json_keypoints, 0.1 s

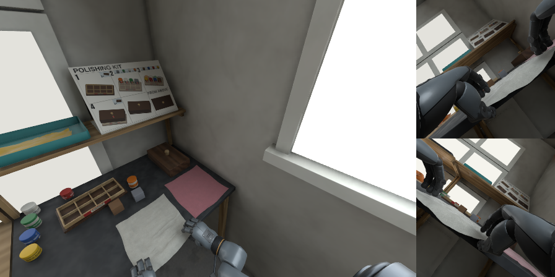R 496 -109 12, 66 39 -64, 56 32 77, 19, tips 17 27 124, 25 63 125, 6 62 125, -14 60 121. L 437 67 10, 74 14 -65, -64 -11 -76, 33, tips 17 -15 123, 25 -66 124, 6 -64 124, -14 -63 121. Base. Head -25 32. Camera 131 -38 721, 77 -36 -53, -42 -91 0
{"right": {"points": [416.3, -156.0, 88.8, 485.0, -115.6, -2.9, 506.7, -103.3, 26.9], "thumb": [17.0, 27.2, 123.8], "index": [24.9, 62.6, 124.9], "middle": [5.6, 62.5, 124.6], "ring": [-13.8, 60.5, 120.7]}, "left": {"points": [347.4, 49.7, 88.7, 419.8, 63.8, -9.7, 453.9, 69.8, 30.6], "thumb": [17.0, -15.3, 123.3], "index": [25.2, -65.9, 124.2], "middle": [5.6, -64.0, 124.3], "ring": [-14.0, -62.9, 121.1]}, "base": [0.0, 0.0, 0.000], "head": [-0.438, 0.559]}

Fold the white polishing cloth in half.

{"right": {"points": [415.0, -156.9, 91.7, 486.4, -114.9, 3.7, 502.8, -105.7, 26.2], "thumb": [17.0, 32.2, 123.8], "index": [23.9, 56.6, 124.9], "middle": [5.6, 57.5, 124.6], "ring": [-13.4, 56.0, 121.1]}, "left": {"points": [345.8, 48.6, 91.6, 419.3, 62.8, -5.4, 451.2, 68.5, 32.2], "thumb": [17.1, -15.2, 123.3], "index": [25.3, -62.9, 124.2], "middle": [5.6, -58.9, 124.4], "ring": [-14.0, -57.9, 121.1]}, "base": [0.1, 0.0, 0.000]}
